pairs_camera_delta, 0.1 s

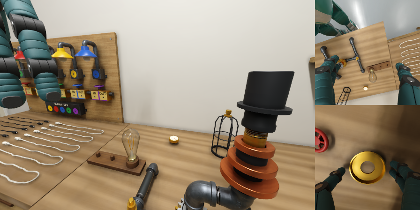R 632 215 296, -1 96 27, 100 1 -2, 104, tips 0 -61 145, 12 60 147, -12 60 147. L -163 -27 137, 0 96 28, -81 -16 57, 126, tips 0 76 145, 12 -74 147, -12 -74 147. Base. Head -4 16. Camera 312, 0 -96 -28

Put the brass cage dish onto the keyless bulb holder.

R: position x=+0 y=+9 z=+2 rotation rx=+0.1 ry=+0.0 rz=-0.1 thumb thumb_x=+0 thumb_y=+0 thumb_z=+1 index index_x=+0 index_y=+0 index_z=+0 middle middle_x=+0 middle_y=+0 middle_z=+0 | L: position x=+0 y=+0 z=+0 thumb thumb_x=+0 thumb_y=-1 thumb_z=+0 index index_x=+0 index_y=+0 index_z=+0 middle middle_x=+0 middle_y=+0 middle_z=+0
